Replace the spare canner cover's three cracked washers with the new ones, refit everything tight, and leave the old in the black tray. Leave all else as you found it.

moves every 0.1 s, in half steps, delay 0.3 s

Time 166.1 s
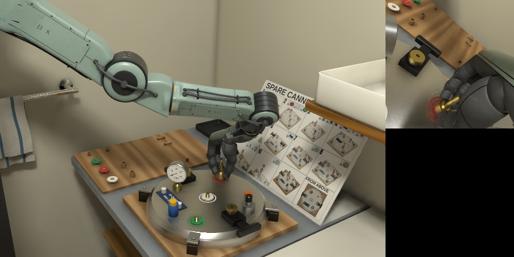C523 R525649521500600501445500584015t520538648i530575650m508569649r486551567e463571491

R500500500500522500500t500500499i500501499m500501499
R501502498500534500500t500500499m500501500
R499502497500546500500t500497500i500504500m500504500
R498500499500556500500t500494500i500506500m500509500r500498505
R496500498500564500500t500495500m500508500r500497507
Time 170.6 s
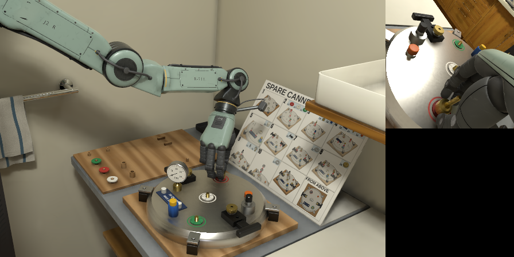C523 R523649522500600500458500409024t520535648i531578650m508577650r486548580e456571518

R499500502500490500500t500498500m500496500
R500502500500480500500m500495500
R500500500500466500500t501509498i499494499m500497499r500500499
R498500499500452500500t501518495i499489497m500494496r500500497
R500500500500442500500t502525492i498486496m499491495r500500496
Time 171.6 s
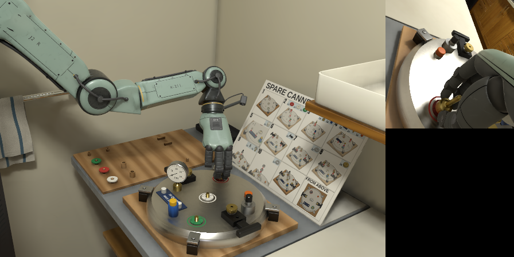C523 R523649521499600501516501401015t519539648i531576650m507569649r486548575e439588513

R501500498501424498500r500501497
R503500499501426498500
R503500499500428500500t503523492m500492496r500501497
R502500501500432500500
R502500501501436498500
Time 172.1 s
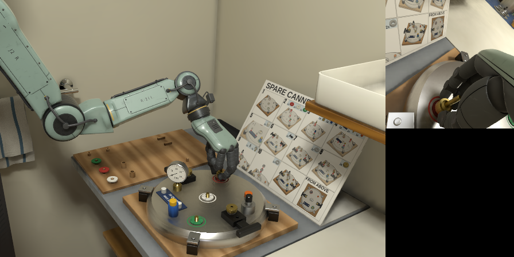C523 R523649521500600500578500438014t519539648i531575650m507569649r486550570e420602503

R502500501501438498500r500501499
R502500501500438500500
R502500501500438500500
R502500501502440501500
R501500503502440501500
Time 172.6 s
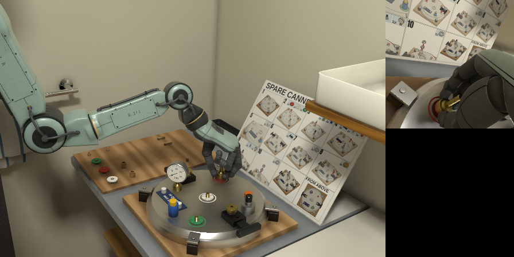C523 R524649520500600499600500496014t519539648i531575650m508569649r486551567e412606494

R501500503500438500500
R501500503500436500500
R501498503500436500500
R501498503499434502500t505523492i497486495
R501500503501430503500
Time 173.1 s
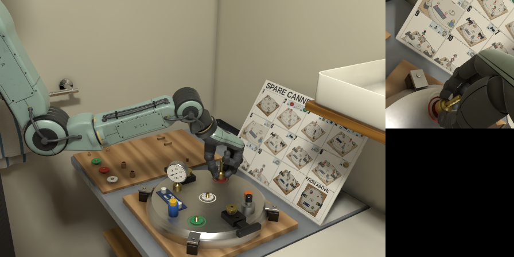C523 R524649520501600500585500552014t519538648i531575650m508569649r486551567e415605490

R500500504502426501500
R500498504500422500500m500493497
R500498504499422502500
R498500504499424502500
R498498504500428500500
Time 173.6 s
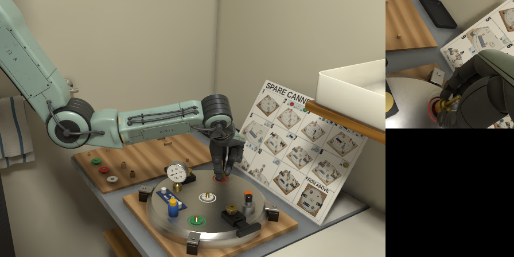C523 R525649521501600500535500594015t520538648i531575650m508569648r486551567e431599487

R498498504499434502500
R498500504499440502500
R496500503499448502500
R496498503499462502500
R496498503497476501500
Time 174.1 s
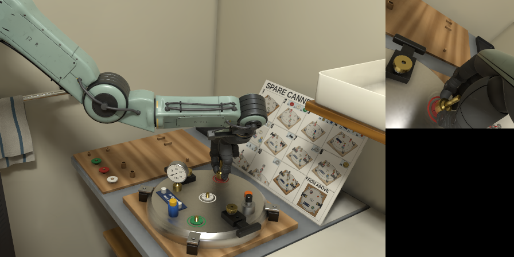C523 R525649521500600500468500595015t521538648i531575650m508569649r486551567e452583488

R497498501498488499500t502524492m500495498
hold
hold
R499500502499502502500t501515495i499491497m500497498
R502500501499504502500t500502500i500498500m500499500
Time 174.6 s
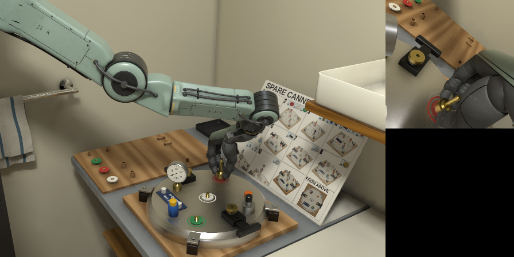C523 R525649521501600501444500583015t521538648i531575650m508569649r486551567e463571492

R502500501498506499500t500499500i500501500m500501500
R500500500498510499500
R500500500498522499500t500500499i499500500m500501500
R499502497500534500500t500500499i499501500m500502500
R497502496500546500500t500497500i500504500m500504500
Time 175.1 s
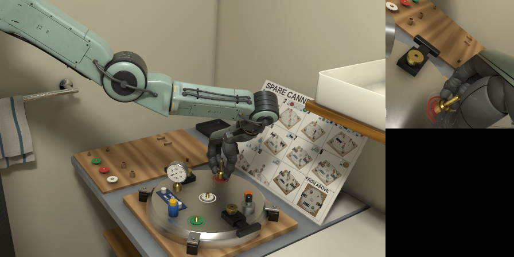C523 R525648522500600500447500585018t521536649i531577650m508570649r486551567e463571491

R496500498500556500500t500494500i500505499m500509500r500498505
R498500499500564500500t499495501m500509501r500499506
R498502499500570500500t499498501i500501500r500499506
R499502497500572500500t499500500r500499507
R499502497500574500500r500499506
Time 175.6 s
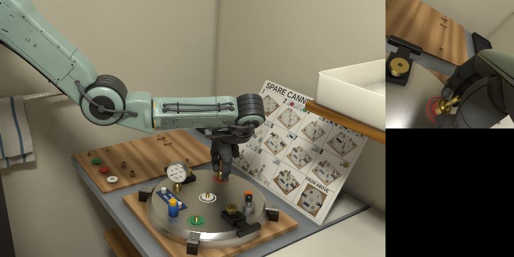C523 R525648521500600500485500599028t520532648i531581650m508577649r486550570e451584488

R498500499501576498500
R496500500501574498500r500500502
R496500498498570499500
R498502499498566499500
R498502499500564500500
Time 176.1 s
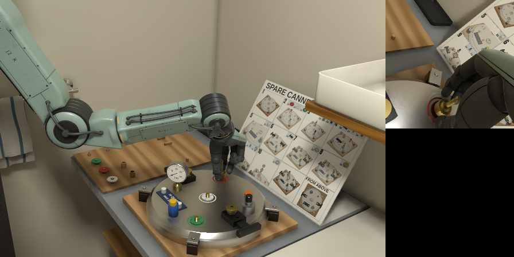C523 R525648521500600500553500585031t519531648i531582650m508581650r486549579e430599487

R497502501500562500500
R497502501498560499500
R497502501498560499500
R499500502498562499500
R499500502498562499500
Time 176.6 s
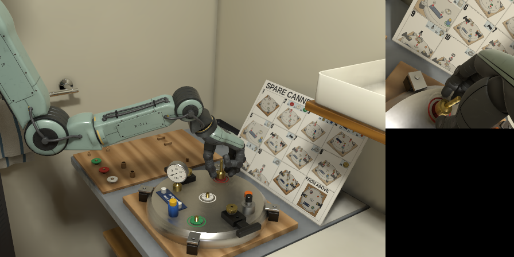C523 R524648520499600501593500538031t519531648i531582650m508581650r486549580e415605490

R497502501497562501500
R497502501499562502500
R499500502500566500500
R499500502497568501500
R499500502497570501500
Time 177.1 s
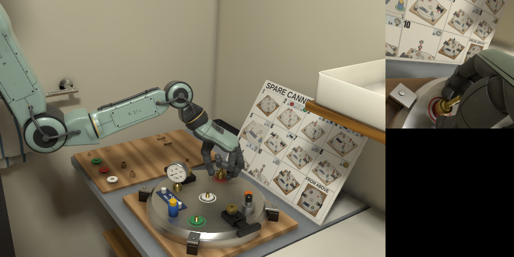C523 R523648520500600500598500480031t519531648i531582650m508581650r486549580e412606494

R501500503499574502500
R500500504499576502500
R498500504499578502500
R499500502499580502500
R501500503499578502500
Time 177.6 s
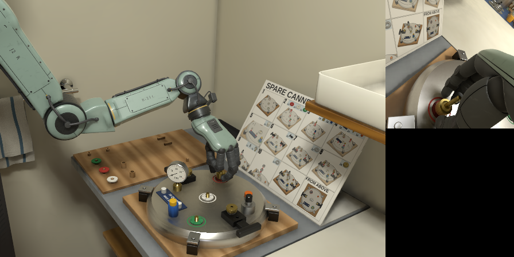C523 R523648521501600501564500423031t519531648i531582650m508581650r486549580e421601503

R500500504501574503500
R499498502501570503500
R500498500501564503500
R500498500501556503500
R500498500501540503500
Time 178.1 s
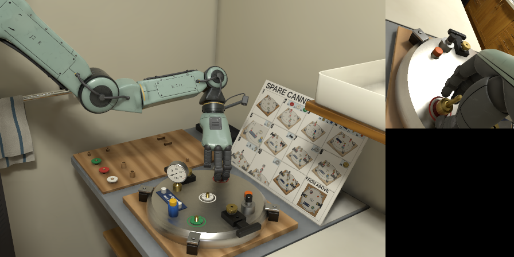C523 R523649522501600500496500400031t519531648i531582650m508581650r486549580e440588514

R500498500500526500500
R500498500500512500500
hold
hold
Ri500499500m500499500
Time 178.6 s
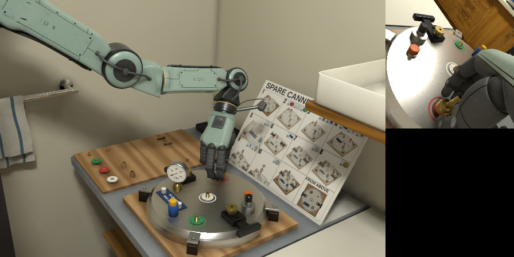C523 R523649522500600500458500409031t519531648i531582650m508581650r486549580e455572518

Rt500503500i500496500m500496500
Rt500504500i500494500m500495500
Rt500504500i500494500m500495500
R500500500500498500500t500504500i500494500m500495500
Ri500499500m500495500
R499500502500496500500t500499500m500495500
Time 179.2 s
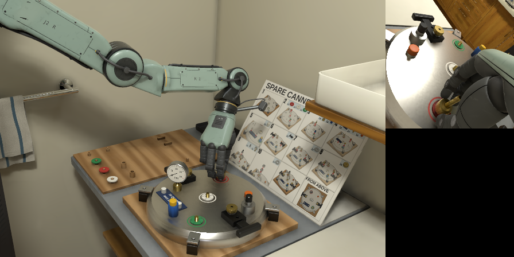C523 R523648522500600500458500409024t520534648i531577650m508576650r486549580e456571518

R499500502500494500500t500501500i500497499m500499499
R499500502500490500500t501510498i499491498m500496498r500500498
R500500500500480500500t502519494i498487496m500491495r500500496
R500500500500468500500t502524492i497485495m499488495
R498500499500454500500m499489495r500500497
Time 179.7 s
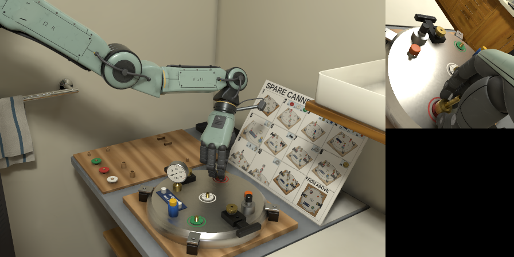C523 R523648522500600500461500408019t520536649i531575650m508572650r486549579e455572518

R498500499500442500500t502523492i497485495m499489495r500500497
R498500499501432498500r500500497
R498500499501426498500t502523492r500501497
R500500500500422500500i498484495m500491496r500501497
R501500498500422500500
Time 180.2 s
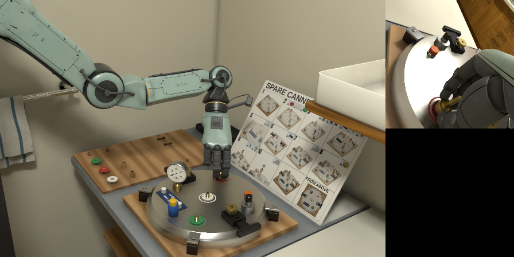C523 R523649521499600500502500400015t520538648i531574650m507570649r486549574e443585515

R501500498501422498500r500501497
R500500500501422498500
R500500500501424498500
R500500500501430498500r500501498
R500500500501434498500
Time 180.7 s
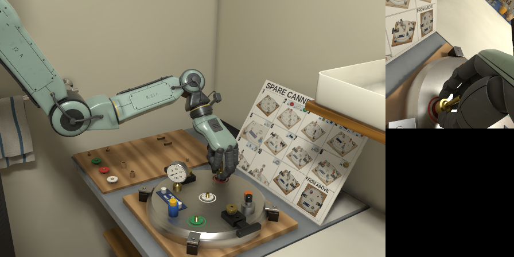C523 R523649521499600500569501427014t519538648i532574650m508570649r486550569e424600505

R502500501500434500500
R502500501500436500500
R500500500502438501500
R500500500502440501500t505523492
R502500501500440500500
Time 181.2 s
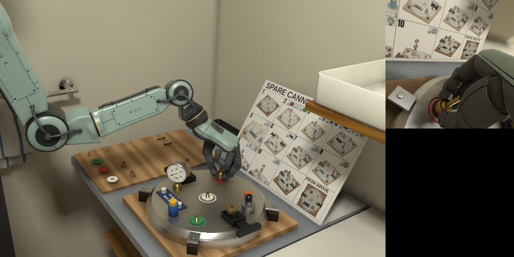C523 R524648520500600499599500485014t518538648i532573650m508570649r486552567e413606495

R502498501500438500500
R499498502500438500500
R501500503500438500500
R501500503502436501500
R501498503502434501500
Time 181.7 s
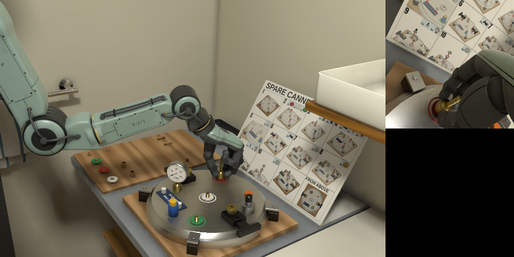C523 R524648520500600499591500542014t519538648i532573650m508570649r486552567e414606490

R501500503500430500500
R501500503500426500500
R501498503499422502500
R501498503499422502500
R499498502500424500500
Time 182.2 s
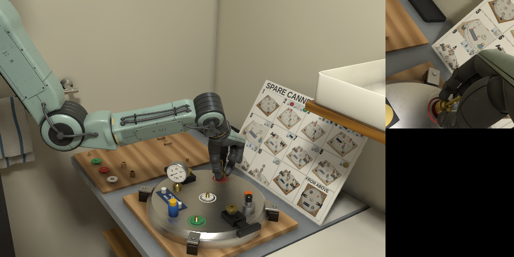C523 R524648521501600500548500588014t519538648i532573650m508569649r486552567e427601487

R499498502500428500500
R499496502500432500500t505524492i496484494m500492497
R499496502499436502500
R499496502499448502500
R499496502500464500500
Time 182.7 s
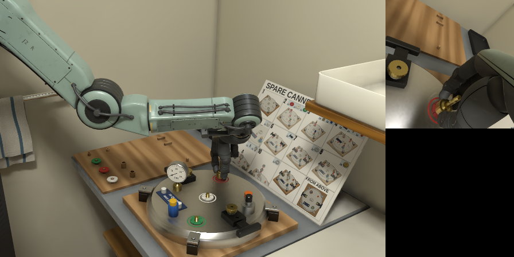C523 R525648521501600500478500598014t519538648i532573650m508569649r486552567e448586488

R498496499500480500500
R498498499
hold
hold
hold
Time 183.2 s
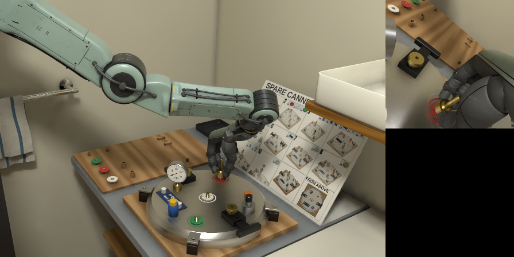C523 R524647521500600500445500583014t520538648i532573650m508569649r486552567e462572491

R500496500t504521494i497485495m500495498
R500492500t504518494i497487495m500496498
R501488498500504500500t504516495m500497498
R504484497500510500500t503515496i497488496m500497499
R508480493500524500500t503514496m500497499
R511480488500538500500i498488496m500498499
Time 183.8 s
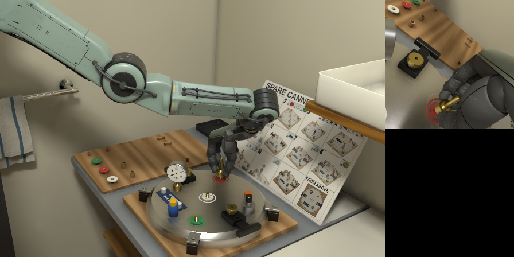C523 R525647522500600500445500584015t520538648i532574650m508569649r486552567e462572491

R516488483500550500500t502513496i498489496
R518496483500560500500
R521498482500568500500t502512497
R522500480501570498500
R520500479499568497500m500498500
